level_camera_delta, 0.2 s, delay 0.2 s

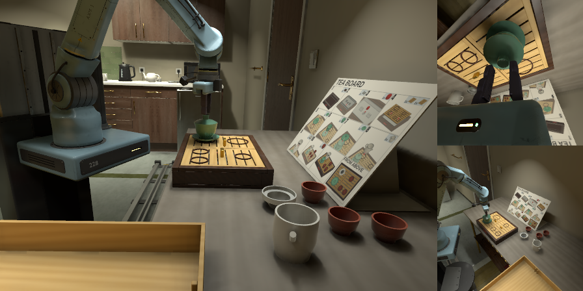R -32 123 836, 1 100 0, 28 -1 96, 27. Base. Camera 1098, 1 28 96, 100 -3 0

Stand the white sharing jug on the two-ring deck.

R526489422499488495500 B500500500
